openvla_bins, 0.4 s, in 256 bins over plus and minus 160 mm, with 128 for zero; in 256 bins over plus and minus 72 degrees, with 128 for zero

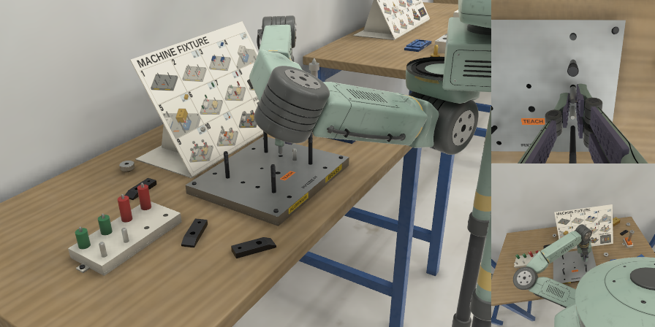R 85 -61 1231, 6 89 45, 60 -39 70, 9. Base. Camera 581, -6 -89 -45

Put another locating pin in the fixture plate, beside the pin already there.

128 130 129 128 127 128 14 128 128 128
